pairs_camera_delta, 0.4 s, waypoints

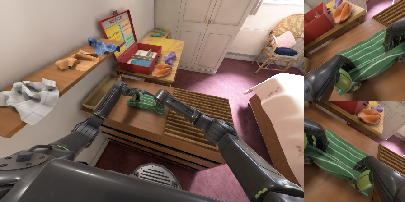R 21 49 739, -24 71 67, 30 -60 74, 12, tips 15 32 124, 21 59 125, 4 59 124, -13 55 122, -28 59 110. L -113 13 771, 12 80 59, -31 59 -74, 36, tips 15 -21 124, 21 -70 125, 4 -74 126, -12 -76 122, -28 -69 109. Base. Head 12 50. Camera 1314, 0 -64 -77

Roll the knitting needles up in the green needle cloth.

R: position x=-6 y=+12 z=-14 rotation rx=-8.1 ry=-2.1 rz=+1.7 grip=-12 thumb thumb_x=+0 thumb_y=+4 thumb_z=-1 index index_x=+0 index_y=-2 index_z=+0 middle middle_x=+0 middle_y=-1 middle_z=+0 ring ring_x=+0 ring_y=-1 ring_z=+0 little little_x=+0 little_y=-2 little_z=+0 | L: position x=-7 y=+12 z=-15 rotation rx=-8.0 ry=-2.0 rz=+1.7 grip=-8 thumb thumb_x=+0 thumb_y=-6 thumb_z=-1 index index_x=+0 index_y=+1 index_z=-1 middle middle_x=+0 middle_y=+4 middle_z=-1 ring ring_x=+0 ring_y=+1 ring_z=+0 little little_x=+0 little_y=+1 little_z=+0 | base forward=+0 left=+0 turn_left=+0.0 | head pan=-0.1 tilt=+0.0
